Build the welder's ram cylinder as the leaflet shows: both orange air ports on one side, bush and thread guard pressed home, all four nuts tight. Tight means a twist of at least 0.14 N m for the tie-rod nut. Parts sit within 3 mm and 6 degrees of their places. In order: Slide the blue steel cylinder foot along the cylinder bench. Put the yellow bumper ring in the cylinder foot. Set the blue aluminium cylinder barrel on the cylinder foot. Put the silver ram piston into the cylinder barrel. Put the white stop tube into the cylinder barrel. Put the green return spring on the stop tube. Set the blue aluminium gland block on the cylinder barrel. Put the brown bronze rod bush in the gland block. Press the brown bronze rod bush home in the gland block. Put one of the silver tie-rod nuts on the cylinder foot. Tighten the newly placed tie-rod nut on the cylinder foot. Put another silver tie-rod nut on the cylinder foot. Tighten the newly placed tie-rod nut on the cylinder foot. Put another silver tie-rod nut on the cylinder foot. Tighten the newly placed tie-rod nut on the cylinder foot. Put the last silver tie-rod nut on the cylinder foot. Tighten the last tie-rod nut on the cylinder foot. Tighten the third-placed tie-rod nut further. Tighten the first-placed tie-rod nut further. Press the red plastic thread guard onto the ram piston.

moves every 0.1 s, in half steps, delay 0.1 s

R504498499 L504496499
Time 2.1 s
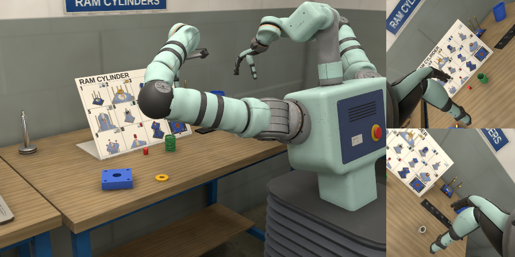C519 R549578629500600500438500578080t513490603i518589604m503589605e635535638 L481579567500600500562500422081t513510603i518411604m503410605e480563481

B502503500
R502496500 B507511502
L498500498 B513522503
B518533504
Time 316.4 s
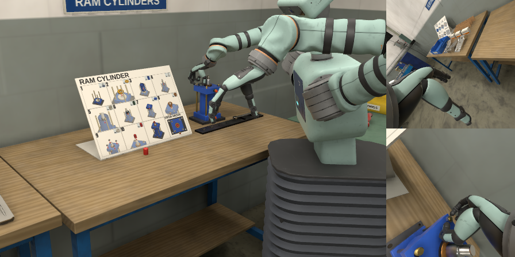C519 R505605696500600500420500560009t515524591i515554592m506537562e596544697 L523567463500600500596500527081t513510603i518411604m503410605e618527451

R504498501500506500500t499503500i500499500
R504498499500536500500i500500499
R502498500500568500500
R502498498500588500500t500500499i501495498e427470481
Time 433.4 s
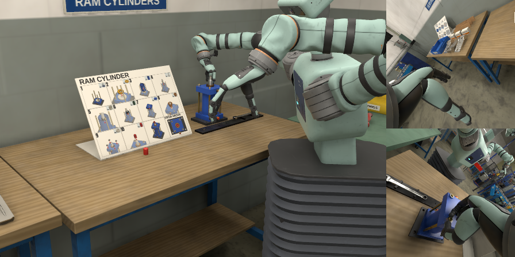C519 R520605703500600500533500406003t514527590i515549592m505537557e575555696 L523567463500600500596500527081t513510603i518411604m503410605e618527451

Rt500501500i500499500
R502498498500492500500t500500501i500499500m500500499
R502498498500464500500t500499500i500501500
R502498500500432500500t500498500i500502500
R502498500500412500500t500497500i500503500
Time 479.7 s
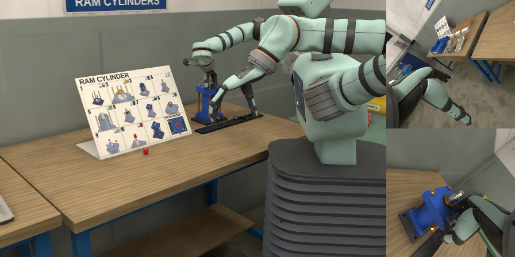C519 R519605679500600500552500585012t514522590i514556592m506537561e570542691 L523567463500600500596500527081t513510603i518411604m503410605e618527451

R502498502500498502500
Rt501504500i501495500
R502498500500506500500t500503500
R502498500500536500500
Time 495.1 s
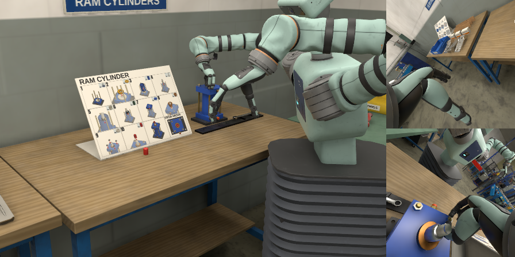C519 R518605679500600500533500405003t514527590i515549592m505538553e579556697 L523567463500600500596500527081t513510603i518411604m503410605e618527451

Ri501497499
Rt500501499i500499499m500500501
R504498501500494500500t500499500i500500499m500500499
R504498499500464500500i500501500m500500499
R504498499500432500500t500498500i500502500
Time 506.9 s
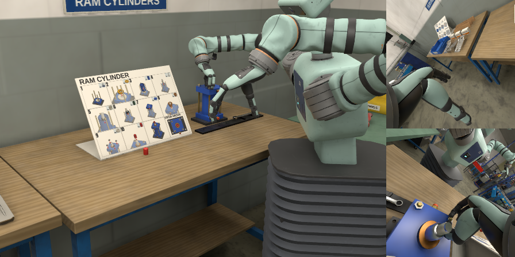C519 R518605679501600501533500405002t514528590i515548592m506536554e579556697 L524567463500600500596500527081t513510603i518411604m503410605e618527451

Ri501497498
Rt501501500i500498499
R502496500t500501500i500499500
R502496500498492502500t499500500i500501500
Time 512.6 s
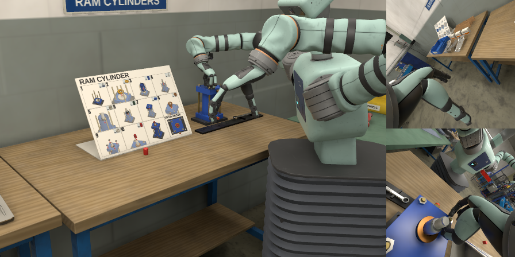C519 R518605679500600500564500423005t515526590i516551592m506537554e571555695 L523567463500600500596500527081t513510603i518411604m503410605e618527451

R502498498500396500500i499506500m500500504
R504498497500396500500t500498501i499506500m500500505
R504498497502396500500i498504500m500500505
R504498499502396500500t499500500i498503500m499500504
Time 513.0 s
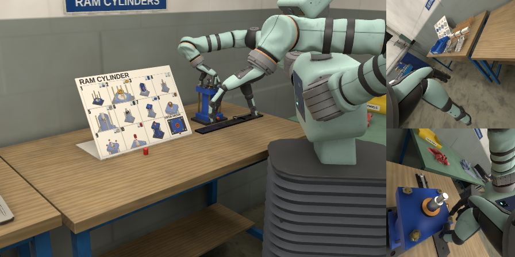C519 R518605679499600499600501490012t515522590i515557591m506536558e564548690 L523567463500600500596500527081t513510603i518411604m503410605e618527452

R504498501502396500500m499500503
R504498501500400500500
R502496502500408500500i499500500
R502496502500420500500i499499501m500500501
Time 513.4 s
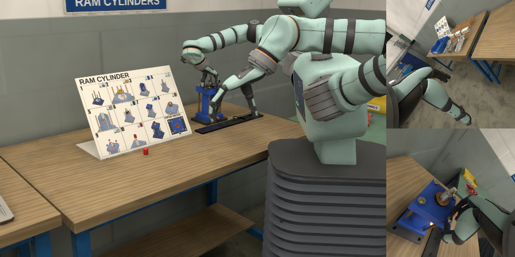C519 R519605679500600500578501563013t514522590i514559591m505536562e567542690 L523567463500600500596500527081t513510603i518411604m503410605e618527451

R502498500500452500500i500498500
Ri500498500
Ri500498500
Ri500498500
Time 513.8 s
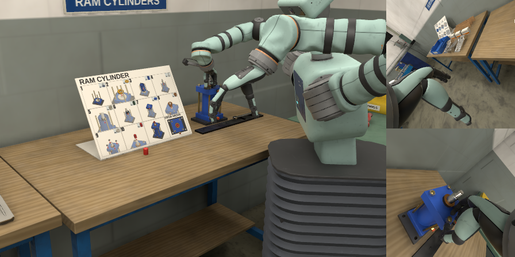C519 R519605679500600500556500583012t514522590i514558591m505536562e569542690 L523567463500600500596500527081t513510603i518411604m503410605e618527451

Rt500502500i500497500
R502498500500506500500t501504500i501495500
R502498500500512500500
R502498500500510500500t500503500i500495500
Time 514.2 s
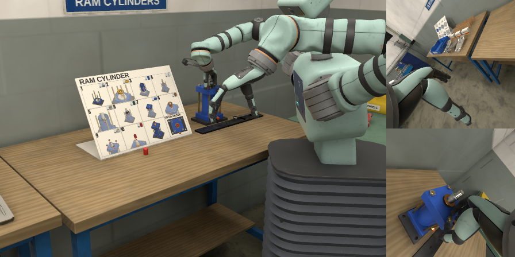C519 R519605679500600500558500581008t514524590i515554591m505536562e569542690 L523567463500600500596500527081t513510603i518411604m503410605e618527451

R502496500500510500500t500502500i500496500
R502496500500534500500t500502500
R502498500500566500500t500502500i500499500
R502498498500586500500t500501500i500501500
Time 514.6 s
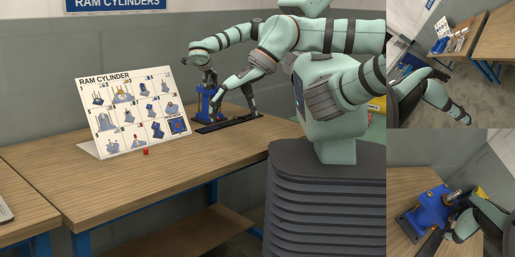C519 R519605679500600500574500567004t515527590i515551592m505536562e566543689 L523567463500600500596500527081t513510603i518411604m503410605e618527451

R500498498500596500500t501505497i502493496m500500499
R502498500500600500500t502511494i503486492m500500497
R502498500500598500500t502514492i503483490
R502498500500598500500t502513493i503485491m500500497
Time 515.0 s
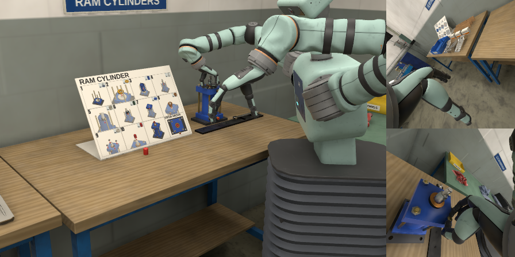C519 R518605679500600500600500499003t515528590i515550591m505536560e564548690 L523567463500600500596500527081t513510603i518411604m503410605e618527451

R500498502500600502500t501513494i503486492m500500497
R501498504500600502500t500511495i503487493
R503498504500598500500t499510496i502489494m500500497
R503498504500592500500t499508496i502490494
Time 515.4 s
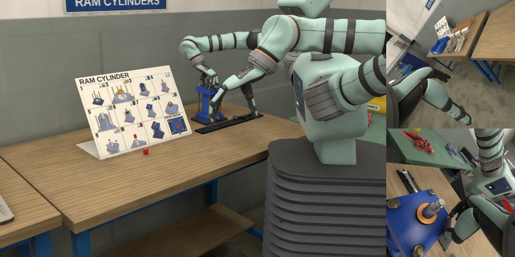C519 R518605679500600500572500430002t516528590i515549592m505536557e572555695 L523567463500600500596500527081t513510603i518411604m503410605e618527451

R502498502500578502500t500507497i502491495m500500497
R504498501500546502500t500505497i502492496
Rt500504498i501494497
R502498500500502502500m500501499
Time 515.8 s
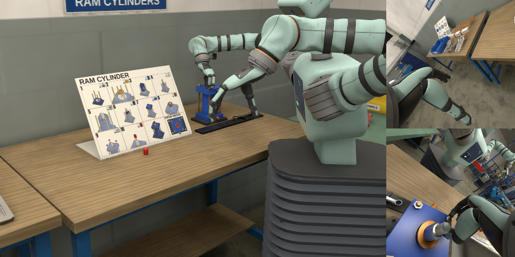C519 R518605679501600500532500405003t514528590i516549592m505536554e579556697 L523567463500600500596500527081t513510603i518411604m503410605e618527451

Rt500504498
Ri501495497m500501499
Rt500503499i501496498
Rt500501500i500499500
R502498502500492500500t500499500i500501500m500499501
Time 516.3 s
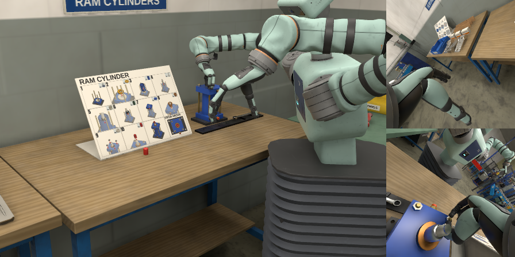C519 R518605679500600500532500405003t515527590i515549592m505538553e579556697 L523567463500600500596500527081t513510603i518411604m503410605e618527451

R504498501500464500500t500498500
R504498499500432500500t500497500i500502500
R502500498500412500500t500497500i500502500
R502498498500400500500t500496500i499506500m500500501
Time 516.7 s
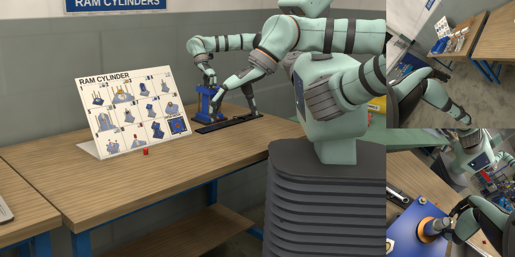C519 R518605679500600500563500423006t515525590i515551592m505537554e571556695 L523567463500600500596500527081t513510603i518411604m503410605e618527451

R502498498500396500500t500498500i499507500m500500504
R502498498502396500500i499507500m500500505
R504498499502396500500m500500505
R504496501500396500500m500500505
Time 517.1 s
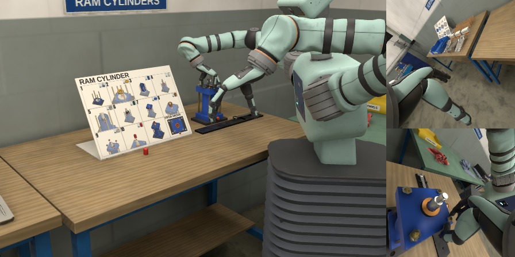C519 R518605679500600500599500490011t515523590i514557591m505536558e564549690 L523567463500600500596500527081t513510603i518411604m503410605e618527452

R504496499500398500500
R504498499502400500500i500499500
R502498502502406500500i500498500
R502498502500420500500i500498500
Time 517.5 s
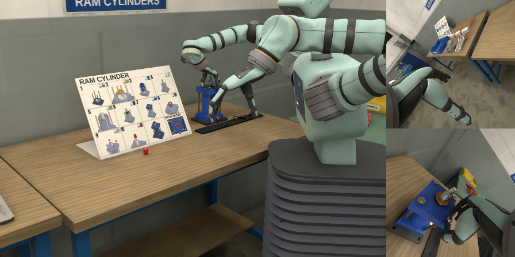C519 R519605679500600500578500563012t515523590i514558591m505536562e567543690 L523567463500600500596500527081t513510603i518411604m503410605e618527451

R502498500500452500500i500498500
hold
hold
R502498502498498500500t500502500i500498500
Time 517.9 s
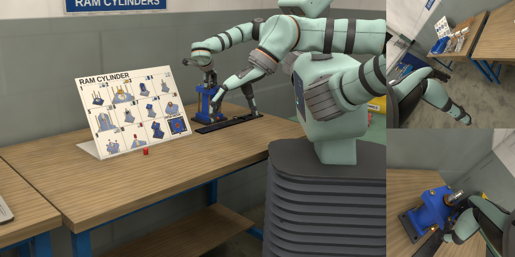C519 R519605679500600500556500583011t515523590i514557591m505536562e569542690 L523567463500600500596500527081t513510603i518411604m503410605e618527451

R504496499498494500500t500504500i500495500
R504496499
R502498502500506500500i501495500
R502498500500536500500t500502500
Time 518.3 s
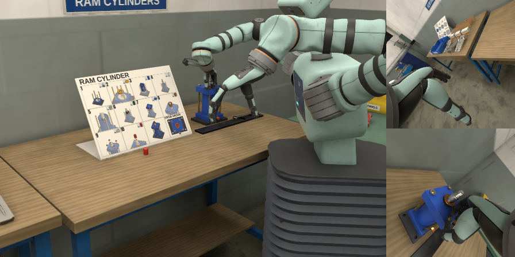C519 R519605679500600499554500584006t515526590i515553592m505536562e570542691 L523567463500600500596500527081t513510603i518411604m503410605e618527451

R500498500500568502500
R500498500500588500500t500499500i500498499
R502498500500596500500t501507496i501492495m500500498
R502498498500600500500t502514492i503486491m500500497
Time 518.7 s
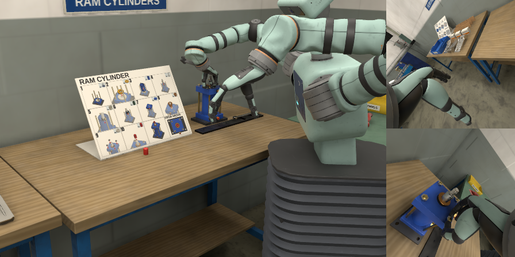C519 R519605679500600500590500544004t514526590i515551591m505536562e565545689 L523567463500600500596500527081t513510603i518411604m503410605e618527451

R502498498500600500500t502516491i503484490
R500498500500592500500t502517492m500500497
R500498500500578500500t503516492i503485492m500500497
R502498500500546500500t504514492i502486492
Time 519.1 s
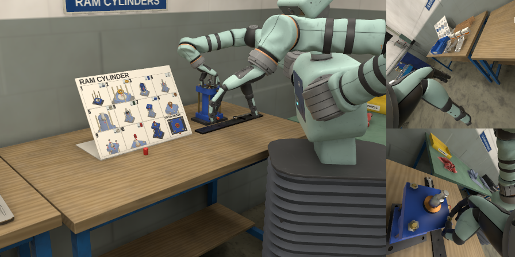C519 R518605679500600500596500473002t512528590i516549591m505536558e566551692 L523567463500600500596500527081t513510603i518411604m503410605e618527451

Rt504512494i501488494m500500497
Rt504510495i501490495
Rt504509496i500492496m500500498
Rt503506497i499494497
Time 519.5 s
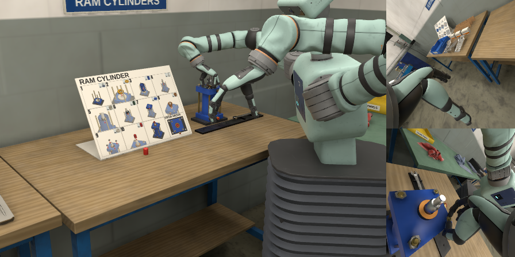C519 R518605679500600500592500461002t513528590i517549591m505536555e566552692 L523567463500600500596500527081t513510603i518411604m503410605e618527451

Rt501503499i502497499m500500501
R502498502500498500500t499500500i502500500
R502498502500490500500t499499500i501501500
R502500502500482500500t500498500i501502500
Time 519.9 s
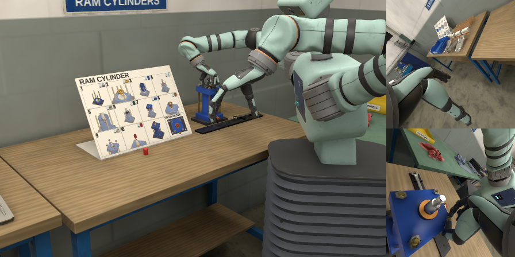C519 R518605679500600500593500462003t513527590i518549592m505536556e566552692 L523567463500600500596500527081t513510603i518411604m503410605e618527451

R502500500500486500500t500497500i501503499
R502498500t500495501i500506499m500500501
Rt501495500i499507500m500500504
Rt501498500i497504500m500500505
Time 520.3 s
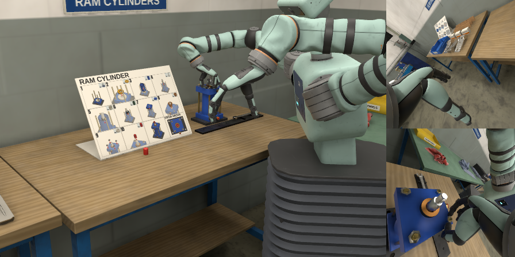C519 R518605679500600500595500469009t512523591i518554591m505536556e566551692 L523567463500600500596500527081t513510603i518411604m503410605e618527451

R502496500500494502500t502501500i496501501m500500505
R502496500500466502500t502505499i498496499
R502496500500434500500t501502500i499499500
R502498500500414500500t500504499i500496499
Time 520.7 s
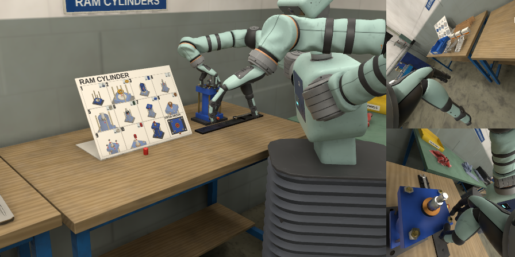C519 R518605679499600500599501487009t514524590i515555591m505536562e564548690 L523567463500600500596500527081t513510603i518411604m503410605e618527452

R502498498500404500500t501508497i501493497m500500498
R504498499500408500500t500500501i500500501m500500501
R504498501500422500500
R502498500500454500500t499495502i499504502
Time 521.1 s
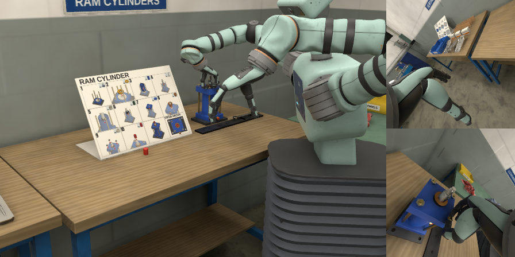C519 R519605679500600499584500554004t515527589i515552591m505536561e566543689 L523567463500600500596500527081t513510603i518411604m503410605e618527451

R502498500
Rt500499500
Ri499502501
Rt500503500i500498501
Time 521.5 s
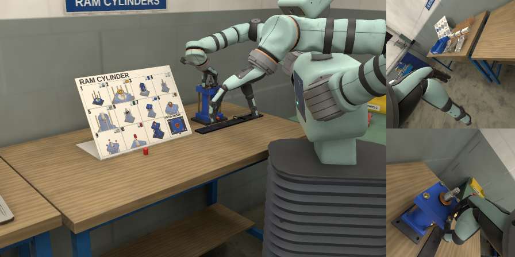C519 R519605679500600499577500564009t514524591i515554591m505536563e566542689 L523567463500600500596500527081t513510603i518411604m503410605e618527451

Rt500505500i500496501
hold
R502498500500502500500i500495500
Rt500497500i500495500
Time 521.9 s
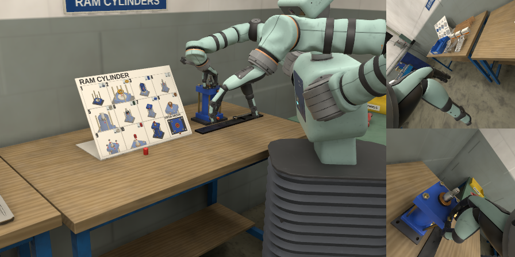C519 R519605679500600500577500564003t514527591i515551592m505536563e566542689 L523567463500600500596500527081t513510603i518411604m503410605e618527451

Rt501501498i501496498m500500499
R502500500500504500500t501509494i502490494m500500498
R500500500500512500500t502517490i503484489m500500497
R500500500500522502500t502518490i504483489m500500497
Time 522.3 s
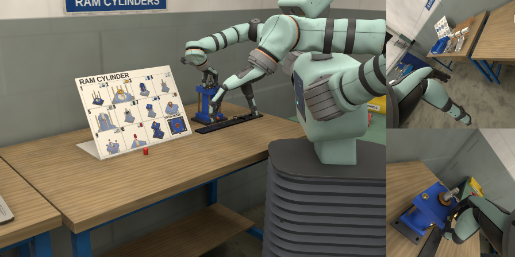C519 R519605679500600500580500560002t515527590i515549591m505536561e566543689 L523567463500600500596500527081t513510603i518411604m503410605e618527451

R500500500500528502500t503519489i504482488m500500497
R500500500500532500500m500500497
R500500500500534500500
R500500500500532500500m500500497
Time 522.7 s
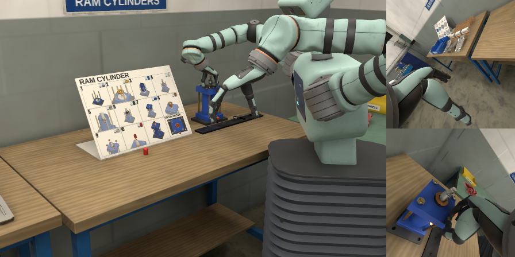C519 R519605679500600500592500540002t514528590i515549591m505536557e565544689 L523567463500600500596500527081t513510603i518411604m503410605e618527451

R500500500500532500500
R500500500500534500500
R500500500500532500500i504481487m500500498
R500500500500526500500
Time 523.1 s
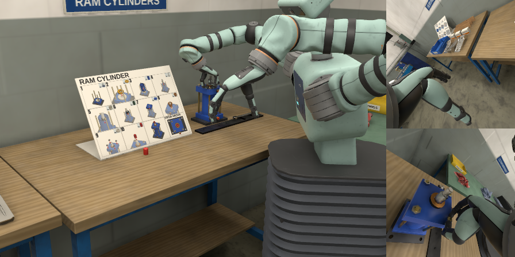C519 R519605679500600500599500517002t514528590i515549592m505536555e564546689 L523567463500600500596500527081t513510603i518411604m503410605e618527451

R500500500500514500500
Rm500501499
R500500500500502500500
hold
